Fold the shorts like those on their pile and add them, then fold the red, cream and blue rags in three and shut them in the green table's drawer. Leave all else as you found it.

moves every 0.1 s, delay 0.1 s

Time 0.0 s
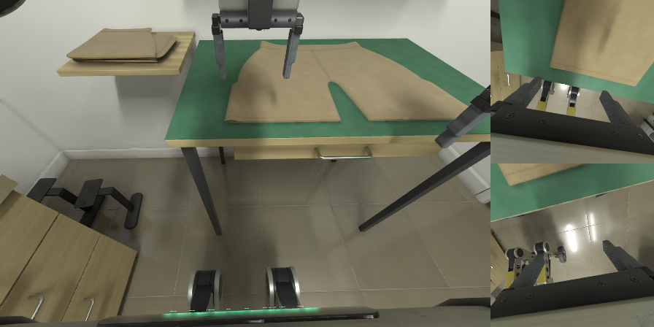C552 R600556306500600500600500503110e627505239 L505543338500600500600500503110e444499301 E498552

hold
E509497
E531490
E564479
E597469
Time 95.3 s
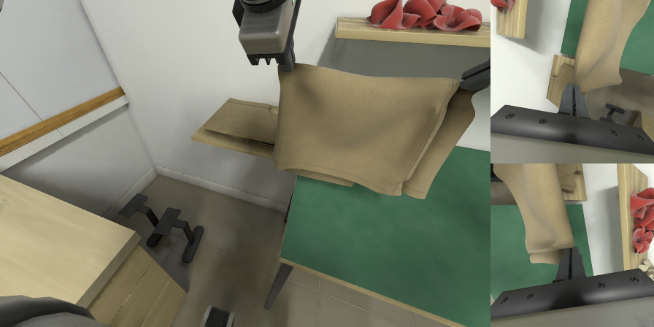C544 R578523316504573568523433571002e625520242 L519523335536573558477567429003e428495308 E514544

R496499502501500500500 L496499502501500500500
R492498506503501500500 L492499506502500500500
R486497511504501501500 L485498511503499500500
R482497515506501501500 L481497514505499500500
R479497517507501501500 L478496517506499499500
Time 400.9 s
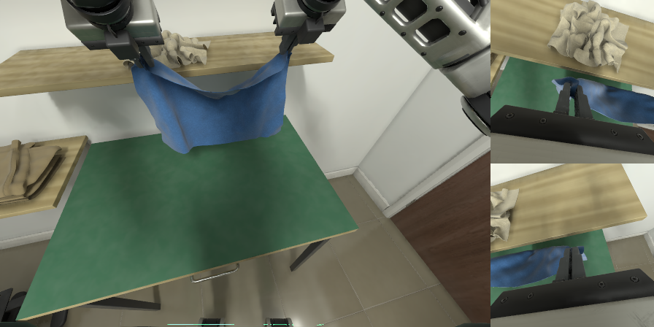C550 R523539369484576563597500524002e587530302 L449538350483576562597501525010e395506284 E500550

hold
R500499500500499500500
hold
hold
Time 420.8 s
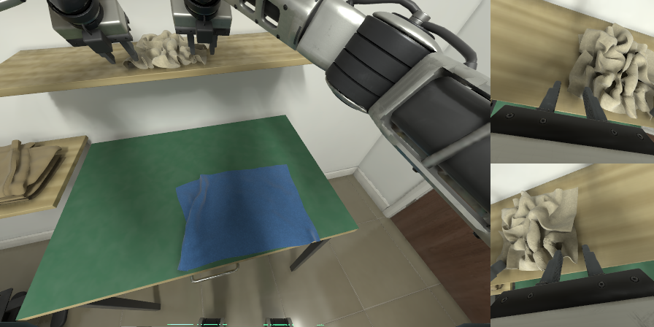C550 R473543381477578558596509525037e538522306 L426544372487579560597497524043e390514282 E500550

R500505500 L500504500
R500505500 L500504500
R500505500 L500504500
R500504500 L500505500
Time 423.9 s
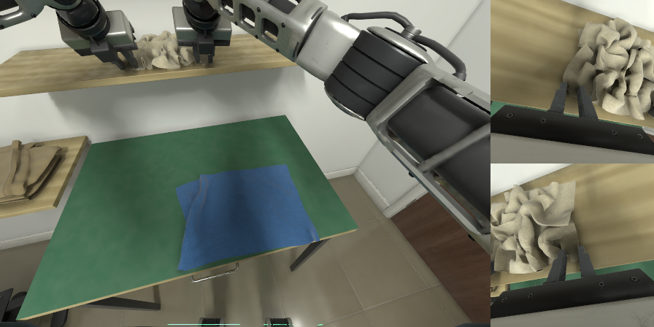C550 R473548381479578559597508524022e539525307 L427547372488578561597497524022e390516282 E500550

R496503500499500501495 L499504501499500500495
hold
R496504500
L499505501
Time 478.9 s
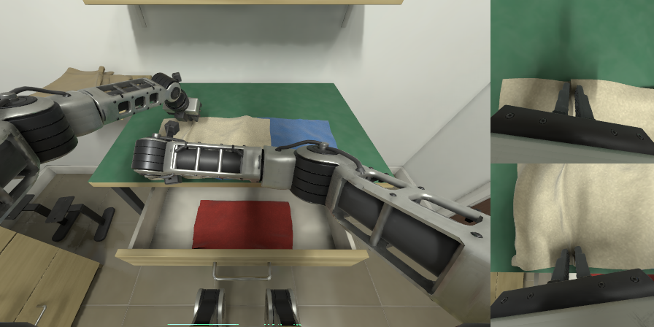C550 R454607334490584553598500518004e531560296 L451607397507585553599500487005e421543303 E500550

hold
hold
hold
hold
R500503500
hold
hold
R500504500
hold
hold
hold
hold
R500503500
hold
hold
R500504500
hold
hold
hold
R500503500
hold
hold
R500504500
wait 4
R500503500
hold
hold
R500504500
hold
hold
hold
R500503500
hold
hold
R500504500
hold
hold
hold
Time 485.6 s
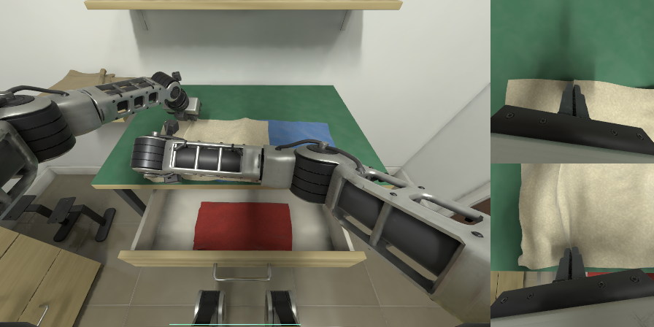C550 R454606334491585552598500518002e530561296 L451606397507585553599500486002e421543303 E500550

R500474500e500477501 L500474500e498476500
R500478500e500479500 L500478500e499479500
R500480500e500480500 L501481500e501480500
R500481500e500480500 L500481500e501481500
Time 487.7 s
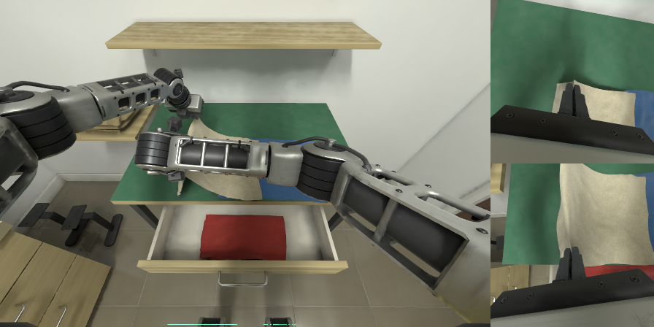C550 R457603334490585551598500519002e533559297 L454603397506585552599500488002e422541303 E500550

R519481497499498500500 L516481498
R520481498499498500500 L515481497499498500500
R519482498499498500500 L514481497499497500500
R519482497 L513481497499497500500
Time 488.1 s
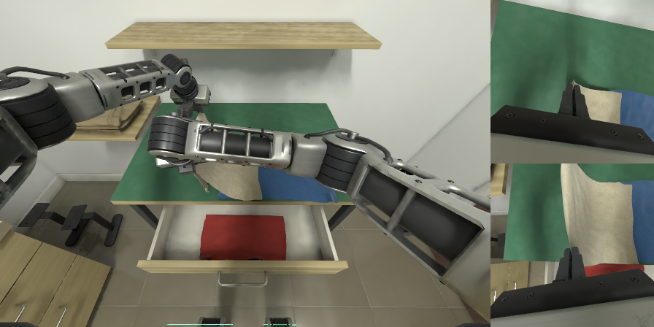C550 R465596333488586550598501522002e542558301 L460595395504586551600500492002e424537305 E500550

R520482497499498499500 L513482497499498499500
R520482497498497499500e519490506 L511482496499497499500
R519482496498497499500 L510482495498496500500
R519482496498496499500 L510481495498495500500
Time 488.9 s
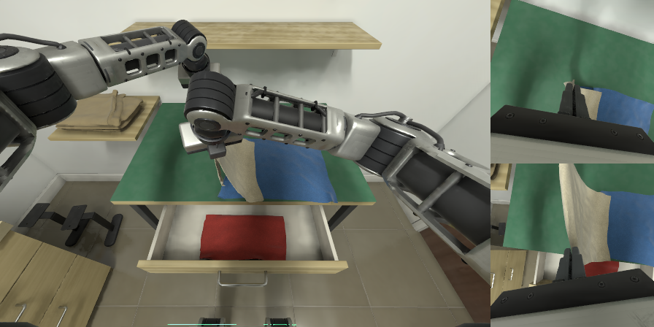C550 R482580330484588545594500533002e558553304 L469580391498588547600499504002e428529306 E500550

R521483494498494499500 L508482491498493500500
R521483494498494499500e521490500 L507483490498494500500
R520483494498494499500 L506483490497494499500
R520484494498494499500 L505484489497493500500
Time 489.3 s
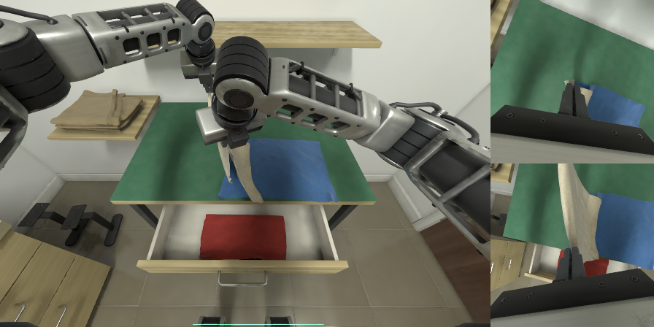C550 R490572328481589541591500541002e567549305 L472572387494590544599500514002e431523307 E500550

R520485493498494499500 L505484489497493500500
R519485493498494499500e521487498 L503485488498493500500
R519486493498493499500e525483497 L501486487498493500500
R519486492497491499500e523484496 L499486484497491499500
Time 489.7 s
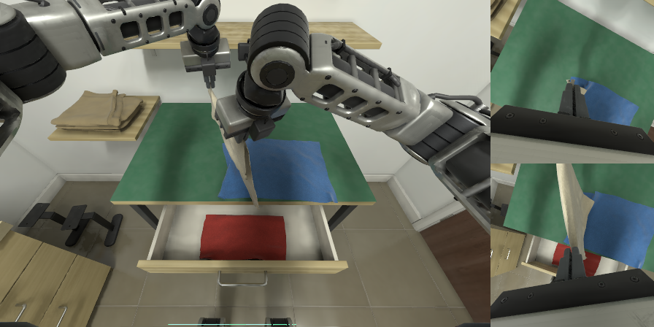C550 R499566325479590537587500549002e576546304 L474566382490591540597500524002e432519306 E500550

R520486491497489498500 L499486482496489498500
R520486490497489498500 L498486479495489498500
R520486490497489498500 L497486476495489499500
R520487489496488497500e520487493 L496486474495488499500
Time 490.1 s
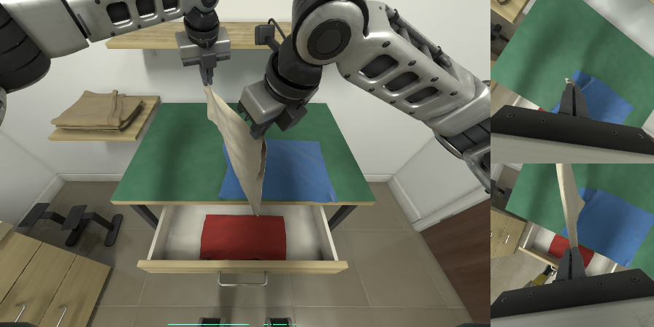C550 R507560321475592530578501562002e585540302 L474560374487594533592499538002e430515305 E500550

R520487489496488497500e521482492 L496487473496488498500
R519488489497488498500e519487491 L497488471496488498500
R518490489497488498500e517493491 L496489470495488499500
R516493489496489498500 L496492470495488499500
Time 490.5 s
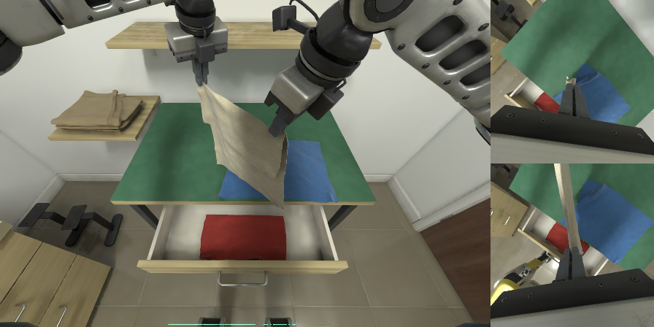C550 R515555316474594522566501575002e594535298 L473554362484596525584500554002e426512304 E500550

R514494490496489498500 L496494471495488498500
R512497490497489498500 L496497471495488498500
R511499491498489498500e511496493 L496500472496489499500
R509501491498489498500e512491492 L497501472496489499500e489494494
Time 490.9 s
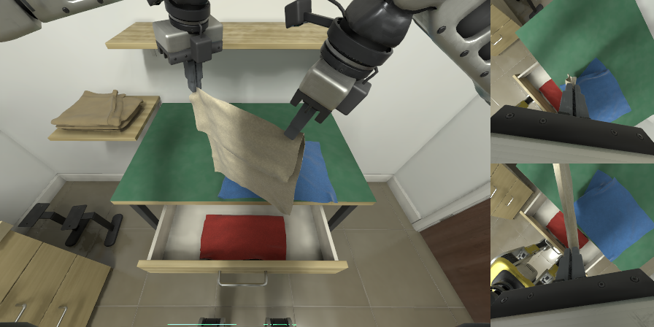C550 R521553312473596513553503585002e598534295 L471552350483597516574502567002e422510302 E500550

R508501491497490498500e510493493 L496501471496489498500e487490492
R508502491497490499500 L496502470496489498500e486493492
R508502492498490499500 L496503469496490498500
R507503492498490499500 L496503469496490498500
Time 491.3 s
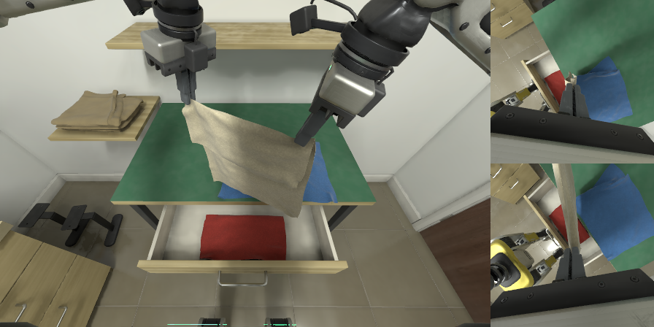C550 R525554308474596505540506592002e603532292 L470553337484598508563504578002e416508299 E500550

R507503492498490498500 L496503470496489498500
R506503492498490498500 L497504471496489498500
R505504493498490499500 L497504472496489498500
R505504493498490499500 L497504473496490498500
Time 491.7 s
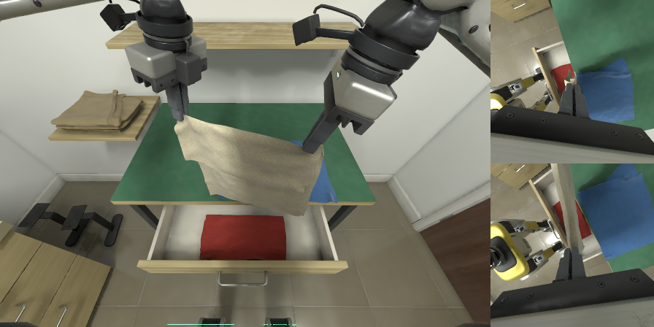C550 R527555305475597499526508596002e604533291 L468554325486599501550506586002e411508297 E500550

R504504493498491498500 L498504474496490498500
R503505493497491498500 L499505476497490499500
R502507493497492499500e503498498 L499506477497491499500e493499495
R502510494498493500500e506495495 L499510479497493499500
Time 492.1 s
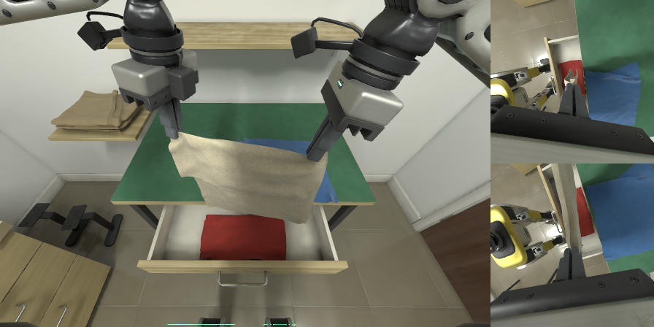C550 R529557302477597492512511599002e604534291 L468556314489599495537509592002e406510294 E500550

R502512494498494500500e506499495 L500513480497494499500
R502516494498494499500 L500517481497494499500
R502520495498494499500 L500520482497494499500
R501523495498494500500 L500523483497495499500
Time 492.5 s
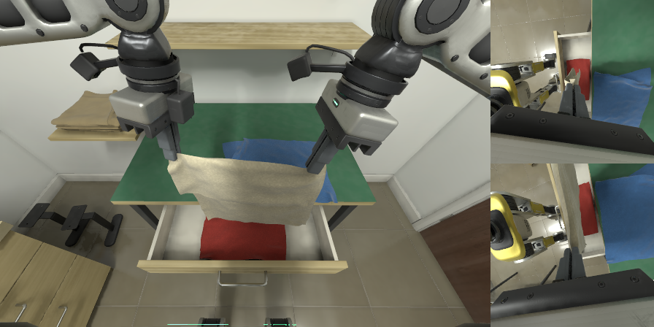C550 R530563299479597488503513599002e606534289 L468562306491599490529513595002e403511293 E500550

R501525495498495500500 L500525483497495500500
R501526495498495500500 L500525485498495500500
R501524496499495500500 L500523487498495499500
R500518497499496499500 L500518491498496499500
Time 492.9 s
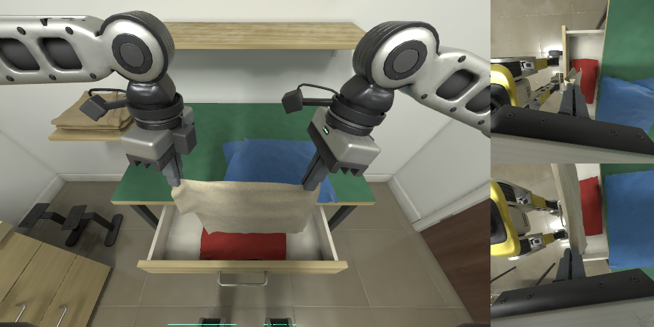C550 R530574297480596483496516599002e607540287 L468573299492599486521516596002e401516293 E500550

R500512498499497499500 L500513494
R500506500 L500506498500499500500
L500502499
hold
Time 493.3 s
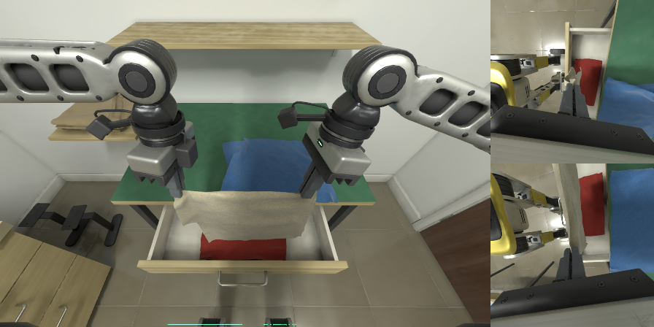C550 R530578297481596481492517598002e607543286 L468577297494599484518517597002e400519293 E500550

hold
hold
hold
hold
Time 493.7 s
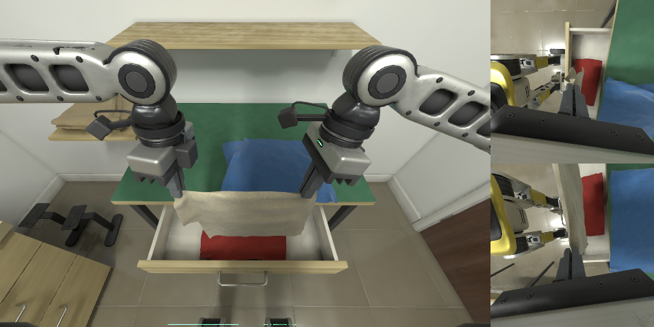C550 R530578297481596481492517598002e607543286 L468577297494599484519517597002e400519293 E500550

hold
hold
hold
hold
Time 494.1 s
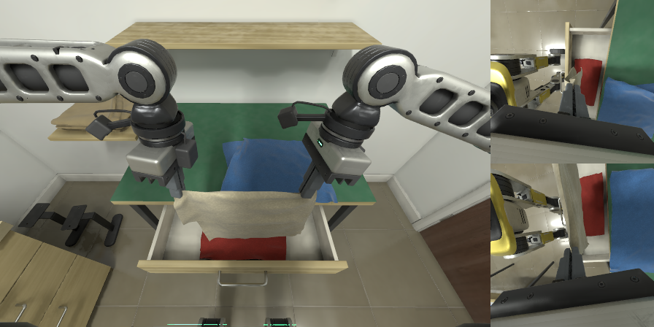C550 R530578297481596481492517598002e607543286 L468577297494599484519517597002e400519293 E500550

hold
hold
hold
hold
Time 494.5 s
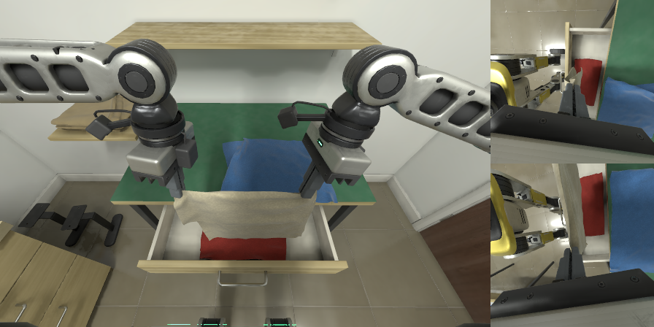C550 R530578297481596481492517598002e607543286 L468577297494599484519517597002e400519293 E500550

hold
hold
hold
hold
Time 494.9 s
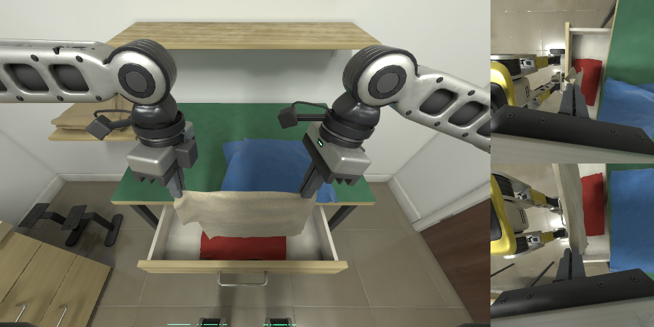C550 R530578297481596481492517598002e607543286 L468577297494599484519517597002e400519293 E500550

hold
hold
hold
hold
hold
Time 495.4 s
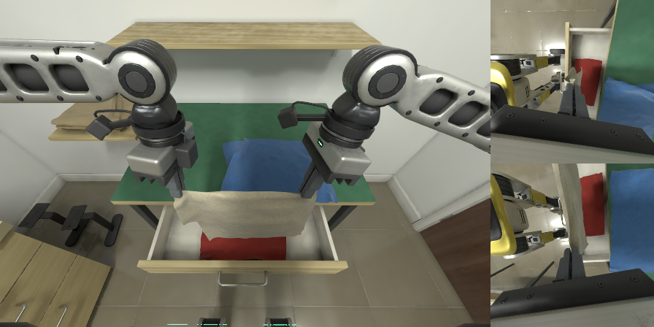C550 R530578297481596481492517598002e607543286 L468577297494599484519517597002e400519293 E500550

hold
R500502497 L499500498499500500500
R499503495499500500500 L498502495
R498506491 L497504491498499500500
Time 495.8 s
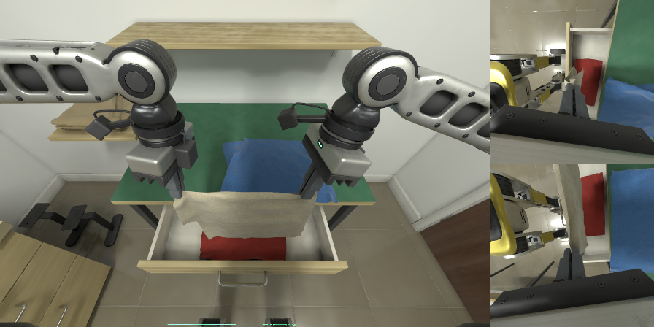C550 R530578296481596481492517598002e607543286 L468577296494598483519518597002e400519292 E500550

R497508489498500500500 L496505488
R497510488498500500500 L496507487498500500500
R498511488497500500500 L497508487497500501500
R499512489 L498510489497500501500
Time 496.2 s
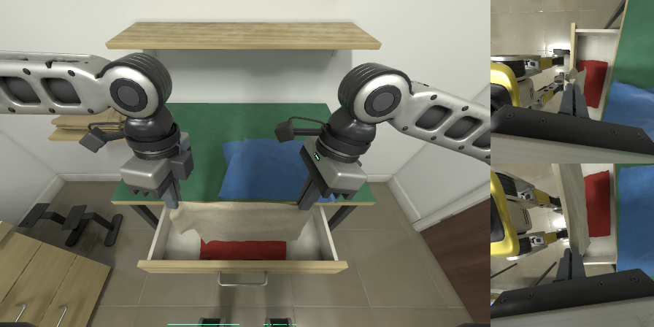C550 R529582291481596479492520598002e607545286 L466580291494598481518520596002e399521291 E500550

R499513490498500500500 L499510490498500500500
R500514492 L499512492
R500515493499500500500 L499513493499500500500
R500515494499500500500 L500514494
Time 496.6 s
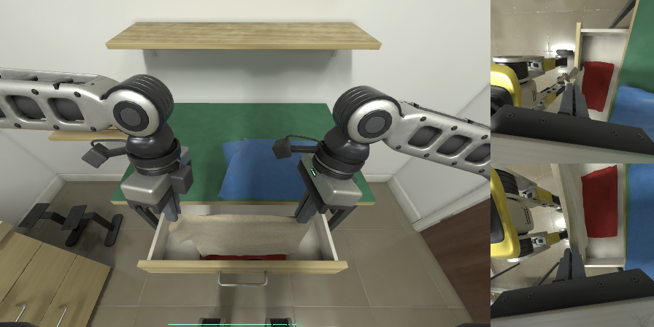C550 R528588288480595476493523597002e608548284 L466585287493597478518523596002e398523291 E500550

R501514495499500499500 L501514495499500500500
R501511497 L500511497
R500508499 L499507499
R500506502 L499505501
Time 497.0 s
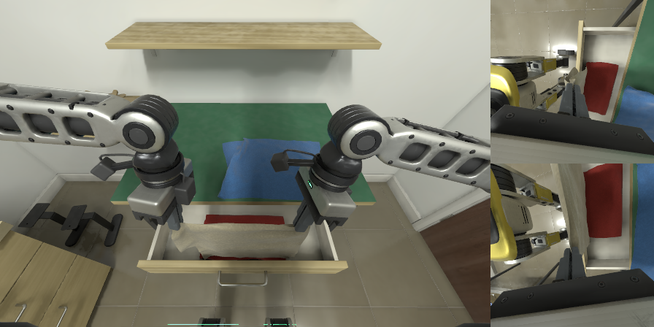C550 R528593286481595475493524597002e608551283 L466590285493597477518524595002e398527292 E500550

R500505504 L500506504
R501507508501500500500 L500507508501500500500
R501509511502500500500 L500509511502500500500e503501502
R500511513503500500500 L500511513503500500500e502500502
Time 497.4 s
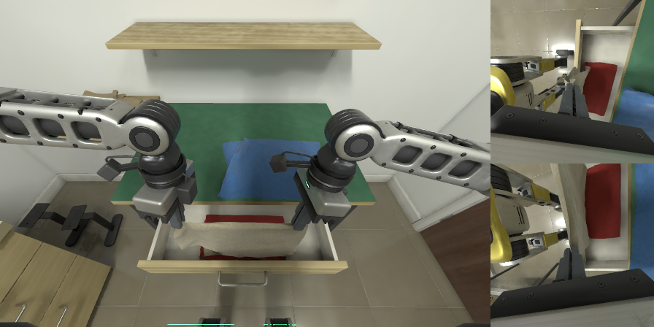C550 R528596288481595476493523597002e608552282 L466593288494597478518523596002e399528292 E500550

R500512514504500500500 L499512515504500500500
R500513515504500500500 L499512515504500500500
R500512515504500500500 L500512515504500500500
R500512515504500500500 L500512515504500501500
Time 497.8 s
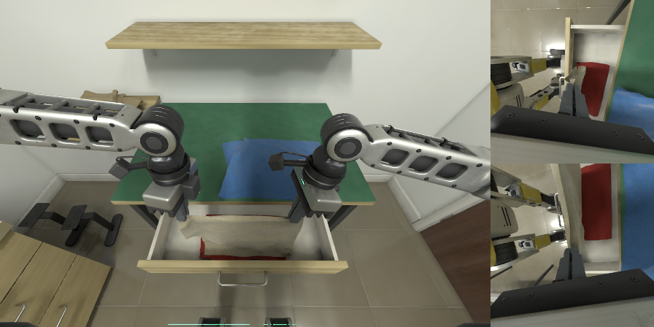C550 R528601294481596481493518598002e607553282 L466598294494598483518518597002e399529292 E500550

R500512516504500500500 L500513515504500501500
R500512515504500500500 L500513515504500500500
R501512515504500499500 L499512515504500500500
R501513514504500500500 L499512514504500500500
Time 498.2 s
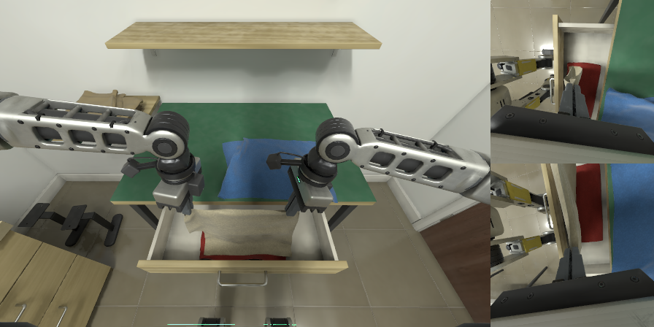C550 R528606300480597486493512599002e606555282 L466603300493599488518513598002e401531293 E500550

R500513514503500500500 L500513514504500500500
R500513513503500500500 L500514513503500500500
R500513513503500500500 L499514513502500500500
R500514513503500500500e497501502 L500514513503500500500
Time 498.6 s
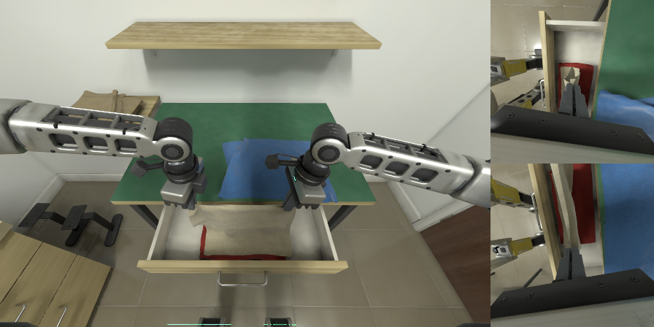C550 R528612306480598491493508599002e605557283 L466609306493599493518508598002e402534294 E500550

R500514513503500499500 L500513513503500500500
R501514513503500499500 L500514512503500500500
R500515513503500500500 L500514512503500500500
R500515512503500500500 L500514512503500500500
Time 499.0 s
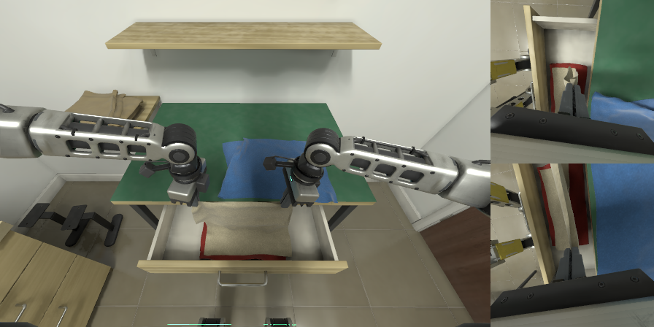C550 R528618312481598495493504600002e603558283 L466615311493600497518504598002e404536295 E500550

R500514512503500500500 L499514513503500500500
R501514513503500500500 L499515513503500500500
R500514513503500500500 L500514512503500500500e506504503
R500513511503500500500 L500513511503500500500
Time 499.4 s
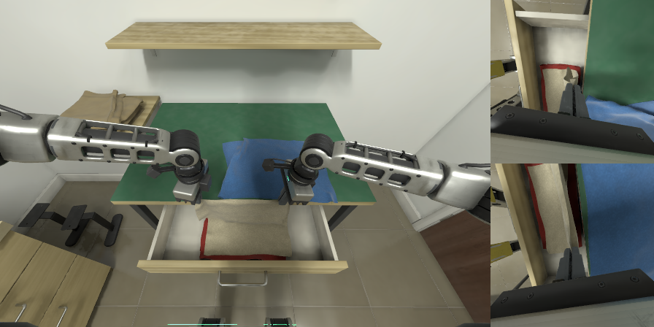C550 R528624317481598499493500600002e602560284 L466621317493600501518501598002e405540296 E500550

R500512510 L499512511503500500500
R501510507502500500500 L500510507
R500506505 L500506505501500500500
R501503503
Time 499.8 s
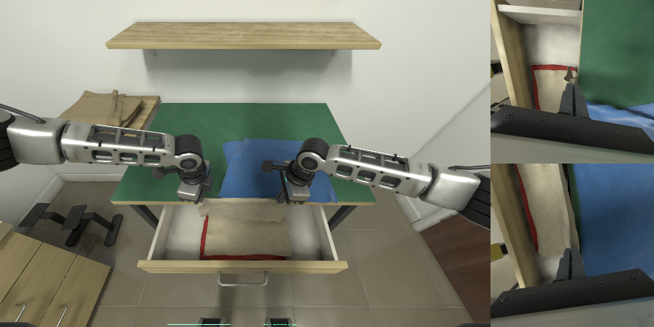C550 R528629321480598502492497600002e600562284 L466626320493600504518498598002e407541296 E500550

L500501501
R500500500
hold
hold
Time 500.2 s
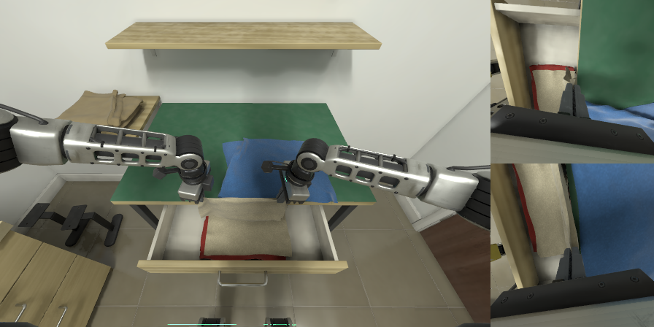C550 R528629321480598502493497600002e600562284 L466626321493600504518497598002e408542297 E500550

hold
hold
hold
hold
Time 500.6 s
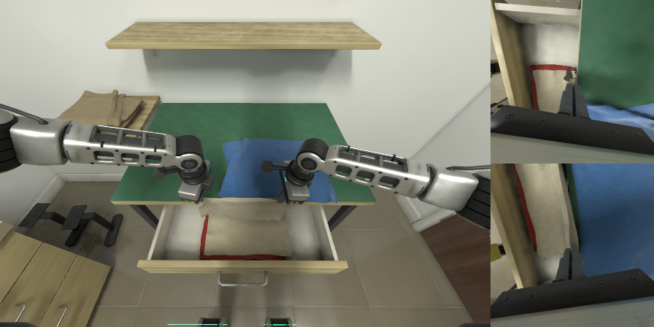C550 R528629321481598502493497600002e600562284 L466626321493600504518497598002e408542297 E500550

hold
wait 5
R501501498 L500501498
R501503495 L500503495
R501506492499500500500 L500506491499500500500
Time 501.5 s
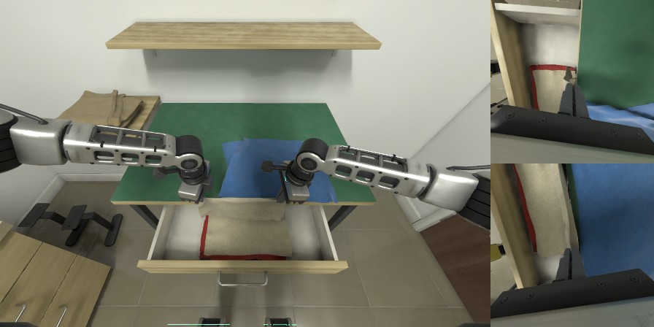C550 R528629321481598502493497600002e600562284 L466626321493600504518497598002e408542296 E500550

R501508489498500500500 L500508489
R501510488498500499500 L501510487498500500500
R501511487498500499500 L501511486
R501511487498500500500 L501512486498500500500
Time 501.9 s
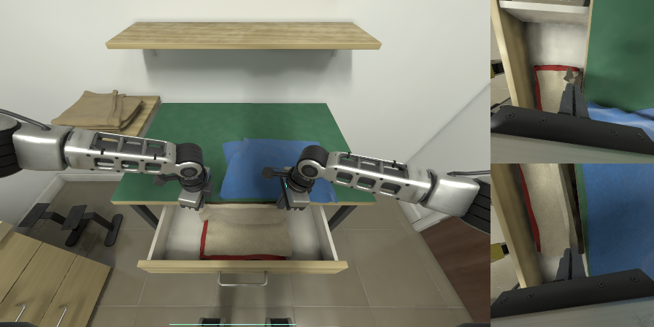C550 R528633317481598500493499600002e600564282 L466630316493600502518499598002e407544296 E500550

R502511487498500500500 L501512486498500500500
R502511487497500500500 L501512486497500500500
R502511487497500500500 L501511487497500500500e502504500
R502511488497500500500 L501512487497500500500e502504500
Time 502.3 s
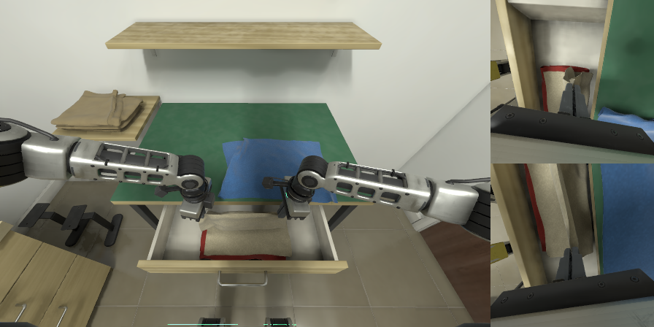C550 R529637311481598496493502600002e601566280 L466635310493600499518502598002e408548295 E500550

R501511488497500499500 L501512487497500500500
R501512488497500499500 L500513487497500500500
R501512488497500500500 L501513487497500500500
R501511488497500500500 L501513487497500500500
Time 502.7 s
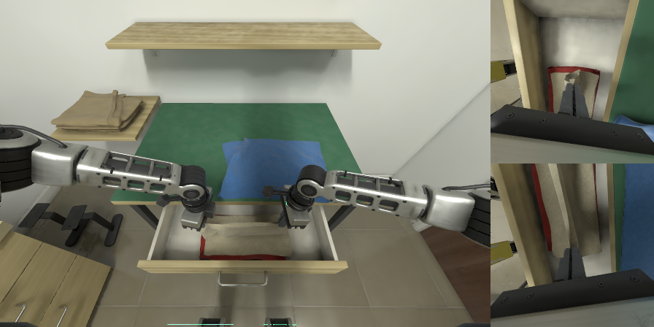C550 R529642306481598492493507600002e601568279 L467640305493600495518507598002e409550295 E500550

R502512488497500500500 L501512488497500500500
R501512488497500500500 L501513488497500500500
R501512489497500500500 L501513488497500500500
R501511489496500500500 L500513487496500500500
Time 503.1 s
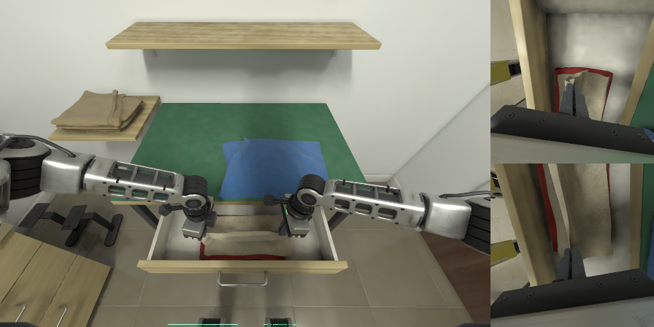C550 R530647301481597488493511599002e601570277 L467646300493599490518511598002e410554294 E500550

R501511489495500500500 L500513487496500500500
R500511489495499500500 L500514488495500500500
R500512489496499500500 L500514489495500500500e506507500
R501511489496500500500 L500513489495500500500
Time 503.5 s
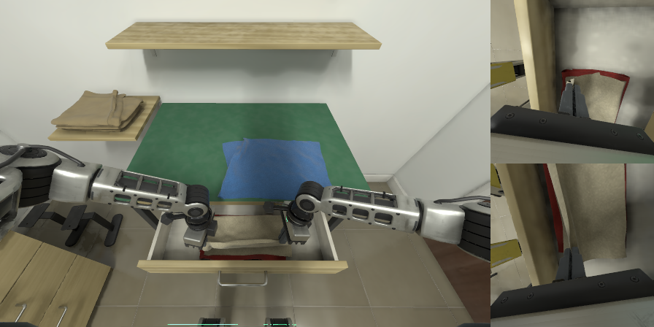C550 R530652297481596481492517598002e600572276 L468651294493599484518517597002e411558293 E500550

R501510491496500500500 L500511490496500500500
R500507494496500499500 L500508492497500500500
R500505496 L500506494498500500500
R500502498499500500500
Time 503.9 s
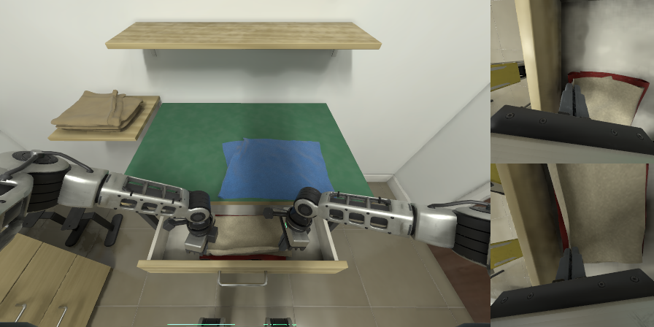C550 R530656293481595476492523597002e598574275 L468656290493597478518523596002e413561292 E500550

R500501499
hold
hold
R501502499 L500502500
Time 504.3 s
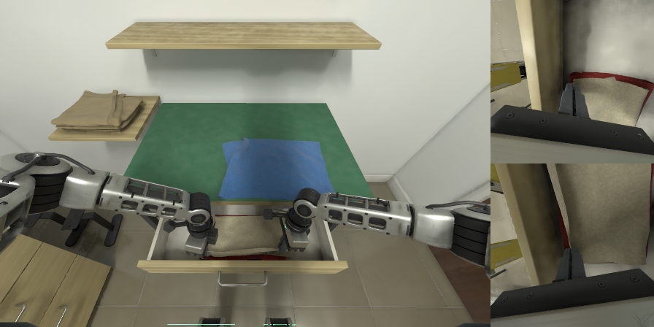C550 R530657292481595475492524597002e598574275 L468657289493597477518523595002e413561292 E500550

R501503498500500500512 L500504499500500500512
R500503496 L500503498
R500501495 L500501497
R500499495 L500499497
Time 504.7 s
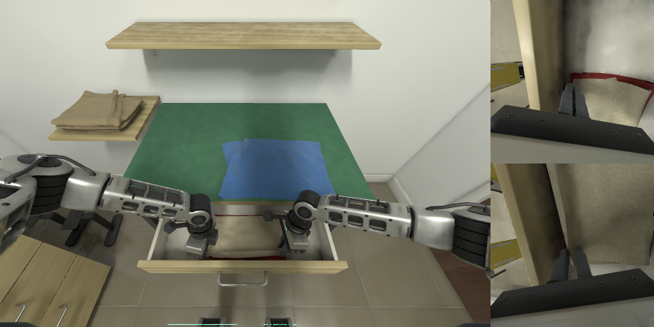C550 R530658291481595475492524597014e598575274 L468658289493597478518523596002e414562292 E500550

R500497495 L500497497
R500493496 L500493499
R500488497 L500488499
R500483499 L500483500
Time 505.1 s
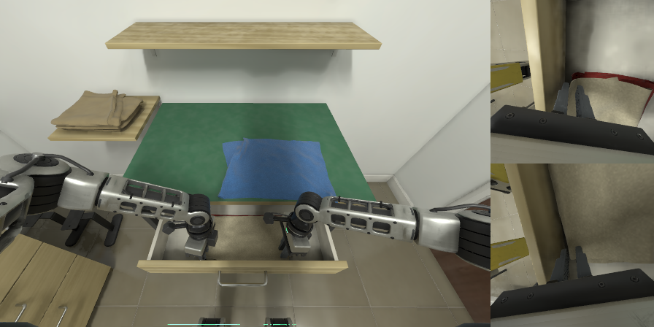C550 R530656289481595475492524597014e600574274 L468656288493597478518523595014e413562292 E500550

R500479502500501500503e506490504 L500479502500501500503
R502475507503503499500e509487504 L499475506503503501500
R503471510505505499504 L498471510506505501503
R504469512506507499500 L496470511507506501500e493479505
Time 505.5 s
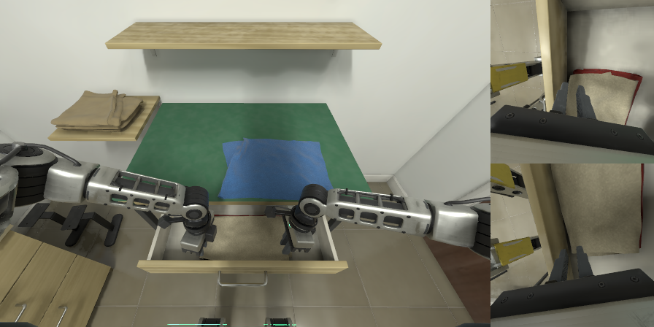C550 R531646290481596479495521598021e603570275 L467646289492598481521521596021e410557293 E500550

R503471512506507499500 L496471510507506501500e495479505
R502482507504504499500 L498482506
L499494502501501501500
L500500500
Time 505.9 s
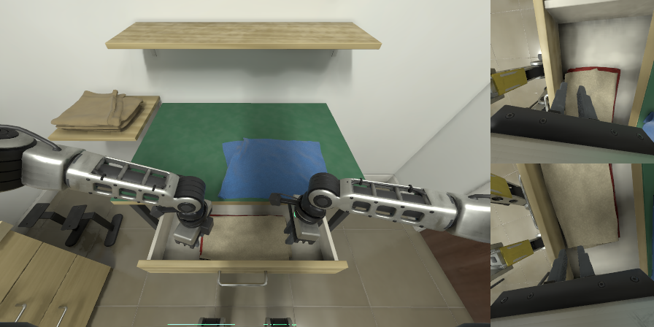C550 R532636294481597487503514599020e607565274 L466636293490599489527513595020e408549295 E500550

hold
R500500500
R500496501501502500500 L500497500501502500500
R501491503502505500503 L501492501502504500503
